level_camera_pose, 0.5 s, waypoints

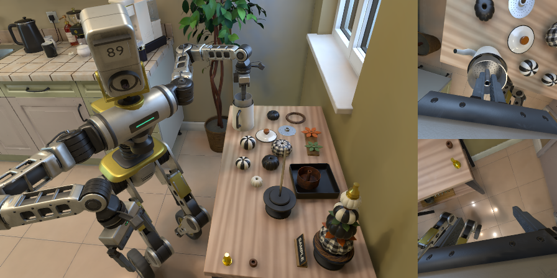R -237 667 392, 29 96 -8, -27 0 -96, 108. L 113 656 1142, 0 100 0, -2 0 -100, 12. Base. Camera 831, -5 62 78, 100 8 0
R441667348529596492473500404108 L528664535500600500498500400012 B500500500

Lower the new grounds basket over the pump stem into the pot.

R441667348528596492472500404108 L528677535500600500498500400000
